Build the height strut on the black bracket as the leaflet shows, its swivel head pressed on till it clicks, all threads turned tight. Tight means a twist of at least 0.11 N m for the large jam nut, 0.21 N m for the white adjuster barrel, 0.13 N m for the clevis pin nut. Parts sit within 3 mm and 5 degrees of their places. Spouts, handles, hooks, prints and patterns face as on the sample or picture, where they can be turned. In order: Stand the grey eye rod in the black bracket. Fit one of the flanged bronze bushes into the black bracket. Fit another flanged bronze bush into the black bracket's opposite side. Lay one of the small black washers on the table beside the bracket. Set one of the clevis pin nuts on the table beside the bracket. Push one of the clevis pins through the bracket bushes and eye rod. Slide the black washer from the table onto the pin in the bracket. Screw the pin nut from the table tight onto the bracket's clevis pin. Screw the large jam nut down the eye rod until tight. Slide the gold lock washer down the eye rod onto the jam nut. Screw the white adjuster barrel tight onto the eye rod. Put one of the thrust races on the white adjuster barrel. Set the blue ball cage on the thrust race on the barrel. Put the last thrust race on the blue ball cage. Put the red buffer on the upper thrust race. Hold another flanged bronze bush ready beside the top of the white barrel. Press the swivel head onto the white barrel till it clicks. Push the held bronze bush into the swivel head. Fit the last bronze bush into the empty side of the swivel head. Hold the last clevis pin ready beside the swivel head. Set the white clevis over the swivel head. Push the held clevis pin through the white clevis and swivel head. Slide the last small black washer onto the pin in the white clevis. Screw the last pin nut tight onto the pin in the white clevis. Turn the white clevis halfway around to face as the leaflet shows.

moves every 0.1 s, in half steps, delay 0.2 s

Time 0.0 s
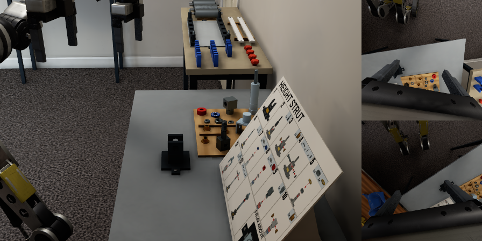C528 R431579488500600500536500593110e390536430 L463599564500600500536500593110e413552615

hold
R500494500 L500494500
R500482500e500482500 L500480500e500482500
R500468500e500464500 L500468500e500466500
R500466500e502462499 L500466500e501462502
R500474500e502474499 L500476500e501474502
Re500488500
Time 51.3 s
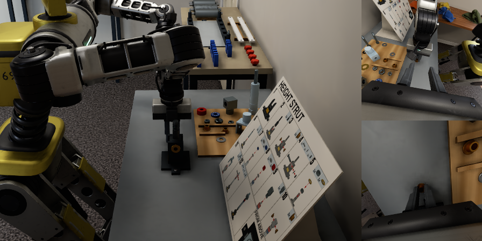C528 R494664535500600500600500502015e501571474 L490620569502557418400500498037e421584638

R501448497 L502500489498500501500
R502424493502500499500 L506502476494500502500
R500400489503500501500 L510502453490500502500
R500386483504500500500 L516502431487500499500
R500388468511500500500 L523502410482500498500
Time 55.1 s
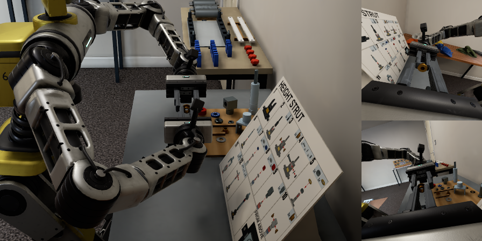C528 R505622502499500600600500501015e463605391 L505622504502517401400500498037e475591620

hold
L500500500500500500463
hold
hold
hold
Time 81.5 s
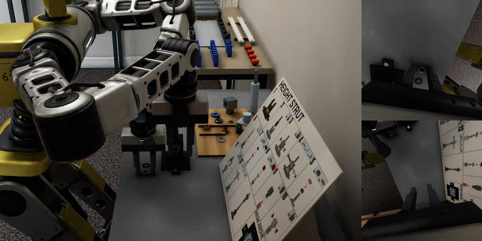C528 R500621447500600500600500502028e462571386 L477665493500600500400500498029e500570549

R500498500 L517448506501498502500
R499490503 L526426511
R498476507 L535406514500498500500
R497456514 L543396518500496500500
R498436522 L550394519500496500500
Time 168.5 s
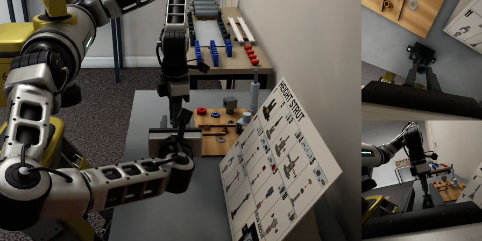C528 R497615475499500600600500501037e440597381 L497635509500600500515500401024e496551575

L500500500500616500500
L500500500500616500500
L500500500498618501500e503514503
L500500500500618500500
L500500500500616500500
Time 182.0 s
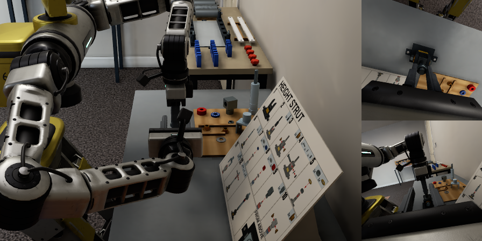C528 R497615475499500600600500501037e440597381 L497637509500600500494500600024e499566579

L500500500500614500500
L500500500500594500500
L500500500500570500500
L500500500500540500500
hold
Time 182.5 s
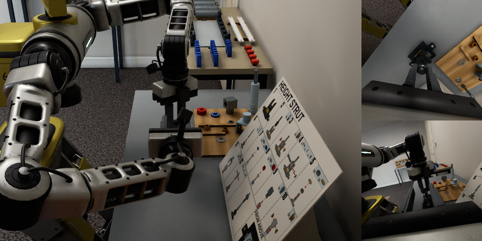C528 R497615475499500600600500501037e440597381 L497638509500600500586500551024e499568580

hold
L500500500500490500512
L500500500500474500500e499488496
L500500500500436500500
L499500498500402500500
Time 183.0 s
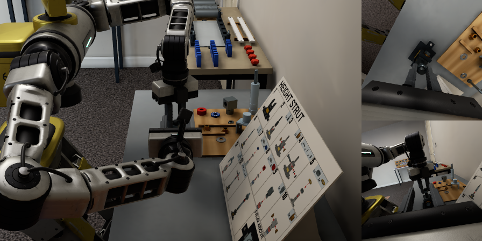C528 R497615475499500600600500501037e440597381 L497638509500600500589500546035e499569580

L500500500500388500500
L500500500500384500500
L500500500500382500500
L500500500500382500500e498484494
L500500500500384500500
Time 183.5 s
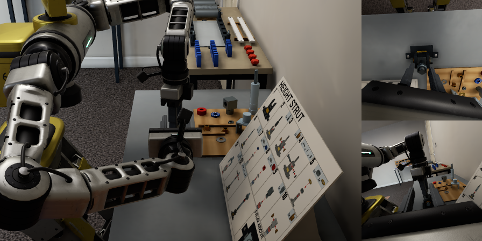C528 R497615475499500600600500501037e440597381 L497638509500600500514500599036e499567579

L500500500500384500500
L500500500500382500500
L500500500500382500500
L500500500500384500500e497486499
L500500500500384500500
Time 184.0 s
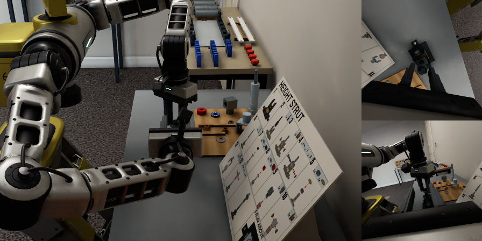C528 R497615475499500600600500501037e440597381 L497638509500600500417500556036e499564578

L500498500500384500500
L500500500500384500500
L500500500500384500500e496480495
L500500500500382500500
L500500500500382500500
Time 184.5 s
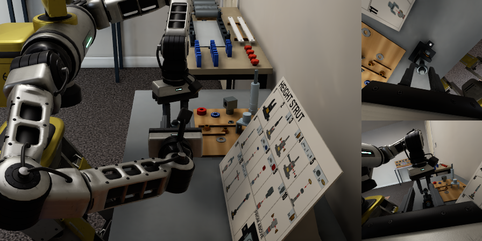C528 R497615475499500600600500501037e440597381 L497638509500600500413500451036e498561578

L500500500500384500500
L500500500500384500500
L500500500500384500500e495478491
L500500500500384500500
L498500501501386502500
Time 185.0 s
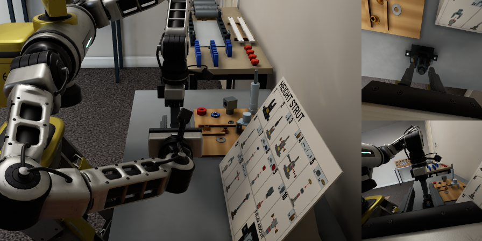C528 R497615475499500600600500501037e440597381 L497638509500600500506500400036e497556576

L500500500501406502500
L500500500500430500500
L500498500500462500500
L500500500500488500500
hold
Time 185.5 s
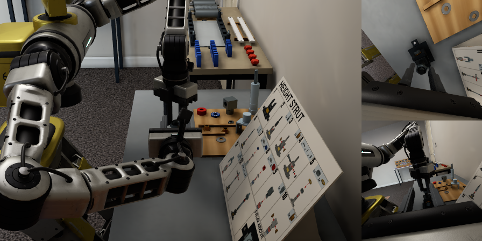C528 R497615475499500600600500501037e440597381 L497638509500600500580500439036e496551574

L500500500
L500500500500502500484
L500500500500510500500
L500500500500526500500
L500500500500562500500
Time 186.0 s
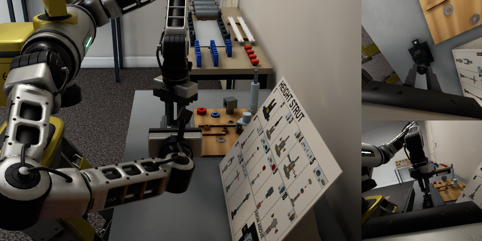C528 R497615475499500600600500501037e440597381 L497638509500600500580500440024e496551574

L500500500500598500500
L500500500500614500500e504514505
L500500500500616500500
L500500500500616500500
L500500500500616500500
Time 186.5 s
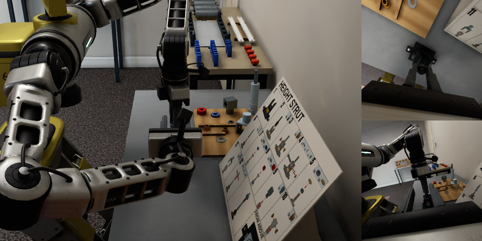C528 R497615475499500600600500501037e440597381 L497638509500600500515500401024e497554575

L500500500500616500500
L500500500500618500500
L500500500498618501500e502510506
L500500500498616501500
L500500500500616500500
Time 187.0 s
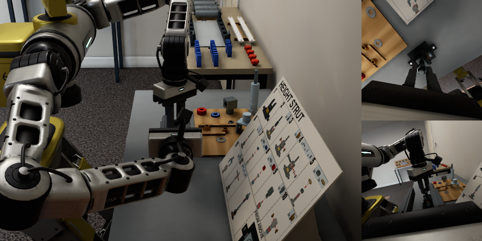C528 R497615475499500600600500501037e440597381 L497638509500600500418500443024e498560577

L500500500500618500500
L500500500498618501500
L500500500498616501500e501510502
L500500500500616500500
L502500499500616500500
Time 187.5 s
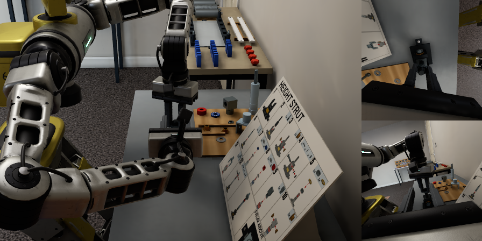C528 R497615475499500600600500501037e440597381 L497638509500600500413500549024e499564578

L502500499500616500500
L502500499498618501500e501506502
L500500500498618501500
L500500500500616500500
L500500500500616500500
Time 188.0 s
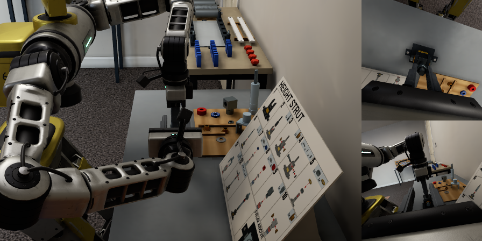C528 R497614475499500600600500501037e440597381 L497638509500600500505500600024e499566579

L500500500500614500500
L500500500500596500500
L500500500500570500500e499496498
L500500500500538500500
hold
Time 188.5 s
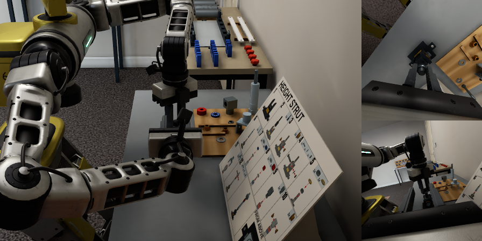C528 R497615475499500600600500501037e440597381 L497638509500600500586500550024e499569580

L500500500500502500500
hold
L500500500500498500512
L500500500500490500500
L500500500500474500500
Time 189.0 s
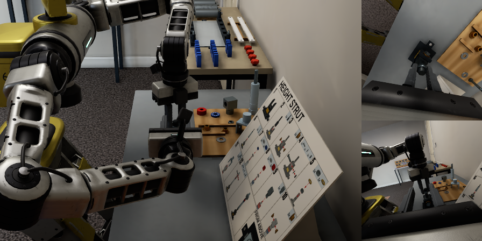C528 R497615475499500600600500501037e440597381 L497638509500600500591500541026e499568579

L500500500500438500500
L500500500500402500500
L500500500500386500500
L500500500500384500500
L500500500500384500500e499488496
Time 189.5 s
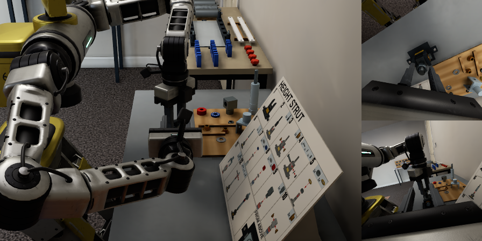C528 R497615475499500600600500501037e440597381 L497638509500600500555500584036e499568579

L500500500500384500500
L500500500500384500500
L500500500500382500500
L500500500500382500500e499488496
L500500500500384500500
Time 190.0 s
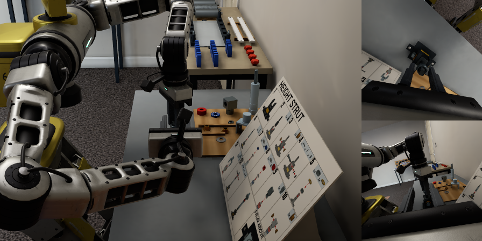C528 R497615475499500600600500501037e440597381 L497638509500600500450500586036e499566579

L500500500500384500500
L500500500500384500500e497486499
L500500500500384500500
L500500500500382500500
L500500500500382500500
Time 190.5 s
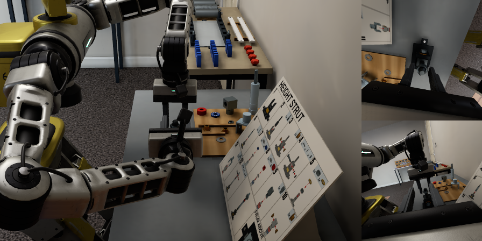C528 R497615475499500600600500501037e440597381 L497638509500600500400500493036e499562578

L500500500500384500500e496482491
L500500500500384500500
L500498500500384500500
L500500500500384500500
L500500500502382499500
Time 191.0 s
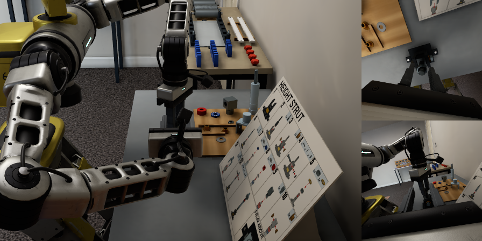C528 R497615475499500600600500501037e440597381 L497638509500600500462500407036e498558577

L500500500500382500500e494478490
L500500500500388500500
L500500500500406500500
L500500500500430500500
L500500500500462500500
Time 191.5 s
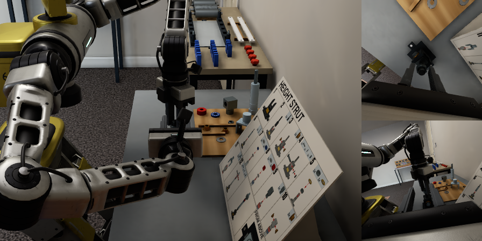C528 R497615475499500600600500501037e440597381 L497638509500600500564500423036e497554575

hold
L500500500500498500500
hold
hold
L500500500500510500484
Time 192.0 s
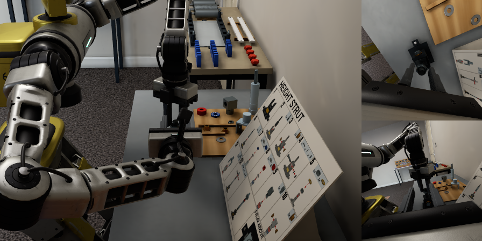C528 R497615475499500600600500501037e440597381 L497638509500600500581500441036e496552574

L500500500500526500500
L500500500500564500500
L500500500500600500500
L500500500500614500496
L500500500500616500500
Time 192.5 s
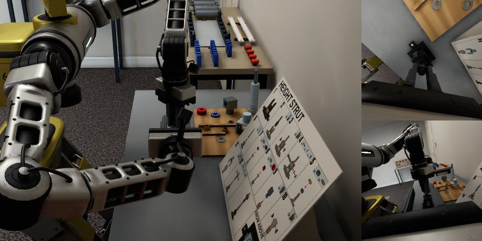C528 R497615475499500600600500501037e440597381 L497638509500600500564500423024e497554575

L500500500500616500500e503512503
L500500500500616500500
L500500500500616500500
L500500500500618500500
L500500500500618500500
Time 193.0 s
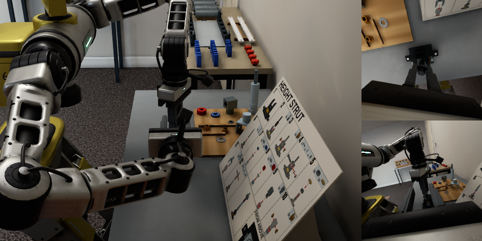C528 R497615475499500600600500501037e440597381 L497639509500600500451500413024e498558577

L500500500500616500500
L500500500500616500500e501508502
L500500500500618500500
L500500500500618500500
L502500499500616500500
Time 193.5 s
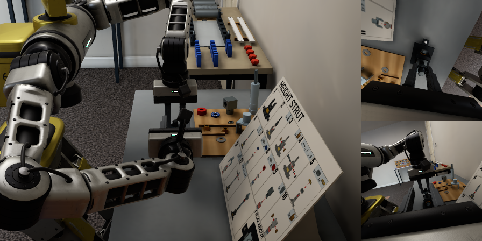C528 R497615475499500600600500501037e440597381 L497639509500600500400500506024e499563578

L502500499500616500500e501506504
L502500499500616500500
L502500499500616500500
L502500499498618501500
L502500499498618501500e500504500
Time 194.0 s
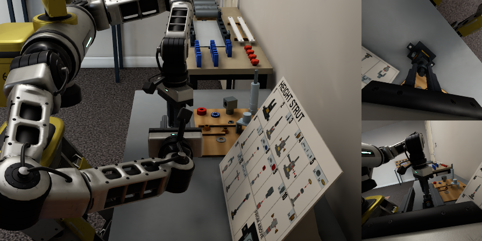C528 R497614475499500600600500501037e440597381 L497639509500600500461500592024e499565578

L502500499500616500500
L502500499500616500500
L502500499500614500500
L500500500499594498500
L500500500499570498500
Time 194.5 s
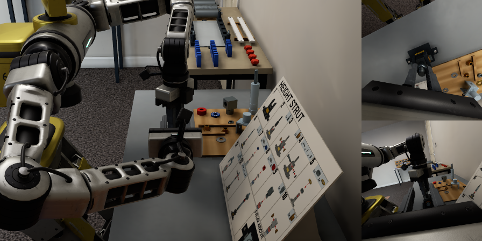C528 R497615475499500600600500501037e440597381 L497639509499600500565500576024e499568579

L502500499500540500500
hold
hold
hold
L500500500500490500511
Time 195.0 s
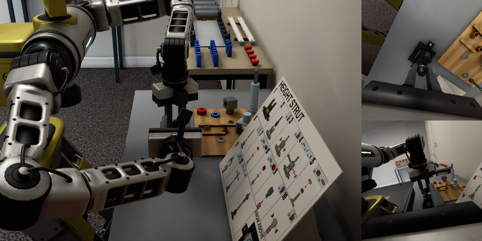C528 R497615475499500600600500501037e440597381 L497639509500600500592500540024e499569579

L500500500500472500500
L500500500500436500500e499490498
L500500500500402500500
L500500500500386500500
L500500500500384500500
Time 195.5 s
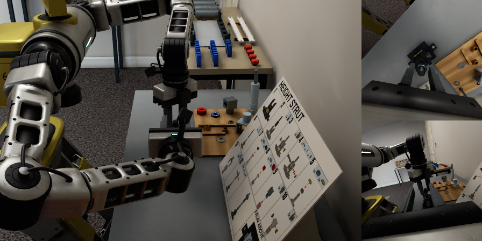C528 R497614475499500600600500501037e440597381 L497639509500600500572500569035e499568579

L500500500500384500500e499490496
L499500498500384500500
L500500500500382500500
L500500500500382500500
L498500501500384500500e498486494
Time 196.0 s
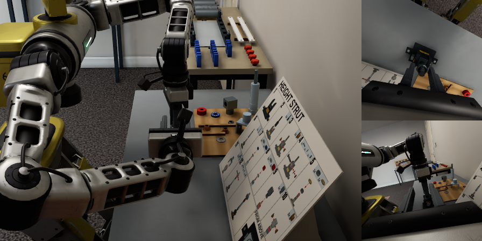C528 R497615475499500600600500501037e440597381 L497639509500600500470500595035e499566579

L498500501500384500500
L500500500500384500500
L500500500500384500500
L500500500500382500500e498486494
L500500500500382500500
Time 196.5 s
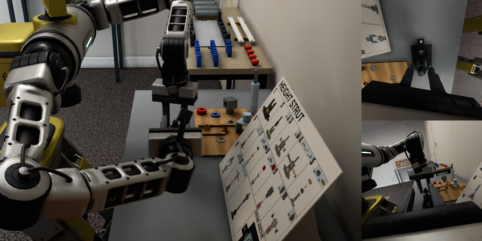C528 R497615475499500600600500501037e440597381 L497639509500600500401500515035e499564578

L500500500500384500500
L500500500500384500500
L500500500500384500500e496480495
L500500500500384500500
L500498500500382500500
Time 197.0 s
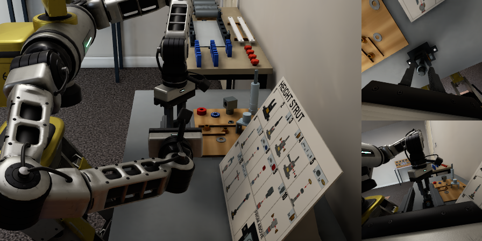C528 R497615475499500600600500501037e440597381 L497639509500600500443500418035e498561577

L500500500500382500500
L500500500500384500500
L500500500501388502500
L500500500500406500500e495482491
L502500499500430500500
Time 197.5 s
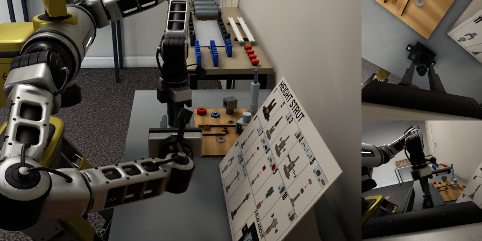C528 R497615475499500600600500501037e440597381 L497639509500600500548500412035e497556576

L500500500500462500500
L500500500500488500500
hold
L500500500500500500500
hold
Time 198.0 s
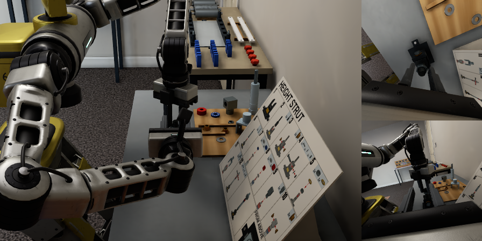C528 R497615475499500600600500501037e440597381 L497639509500600500581500441035e497554574

L500500500500502500485
L500500500500510500500
L500500500500526500500
L500500500500562500500
L500500500500598500495
L500500500500614500500
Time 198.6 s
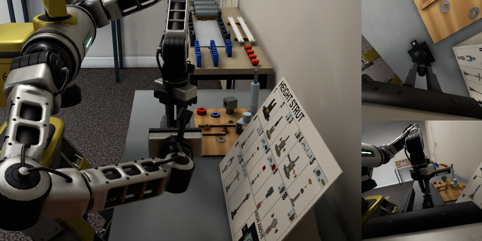C528 R497615475499500600600500501037e440597381 L497639509500600500570500429024e497554575

L500500500500616500500
L500500500500616500500e503510503
L500500500500616500500
L500500500500618500500
L500500500500618500500
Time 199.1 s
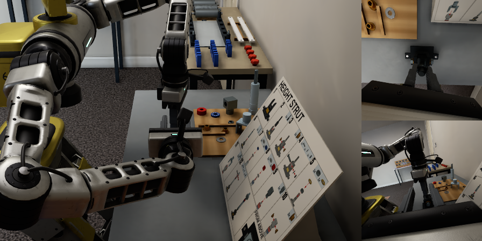C528 R497614475499500600600500501037e440597381 L497639509500600500471500404024e498559576

L500500500500616500500
L500500500500616500500
L500500500500616500500e501506502
L500500500500618500500
L500500500500618500500
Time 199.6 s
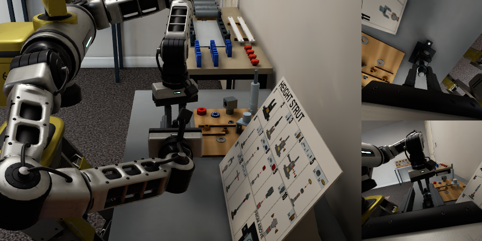C528 R497615475499500600600500501037e440597381 L497640509500600500401500484024e499563578

L500500500501616502500
L500500500501616502500
L502500499500618500500e501504502
L502500499500618500500
L502500499500616500500
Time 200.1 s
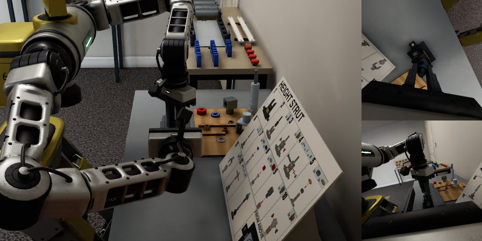C528 R497615475499500600600500501037e440597381 L497640509500600500442500581024e499566578

L502500499500616500500
L502500499500616500500
L502500499500616500500e500502500
L502500499498614501500
L502500499500596500500
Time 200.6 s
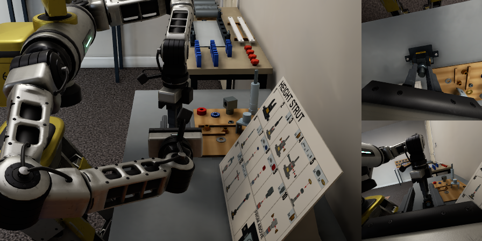C528 R497615475499500600600500501037e440597381 L497640509500600500547500588024e500568579

L500500500500570500500
L500500500499538498500
hold
L500500500500502500500
hold
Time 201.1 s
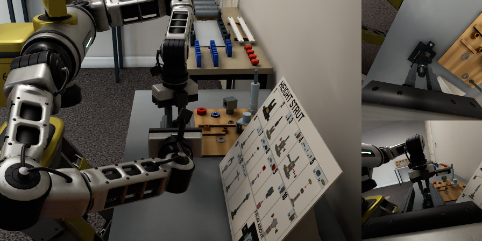C528 R497615475499500600600500501037e440597381 L497640509500600500591500541024e500569579

hold
L502500499500490500512
L502500499500476500500
L500500500500444500500
L498500501500412500500e499490498
L498500501500396500500
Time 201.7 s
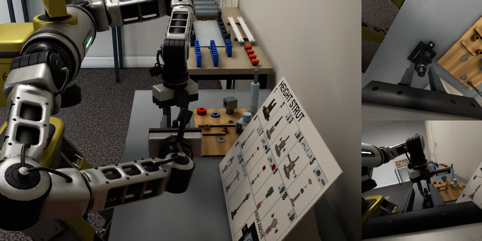C528 R497615475499500600600500501037e440597381 L497640509500600500588500548036e500569579

L500500500500394500500
L500500500500394500500
L500500500500394500500e499490496
L500500500500394500500
L500500500500394500500
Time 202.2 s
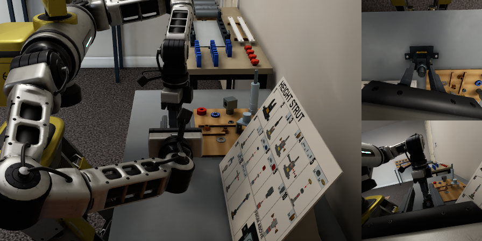C528 R497615475499500600600500501037e440597381 L497640509500600500513500599036e499568579

L500500500500394500500
L500500500500394500500
L500500500500394500500e499488496
L500500500500394500500
L500500500500394500500
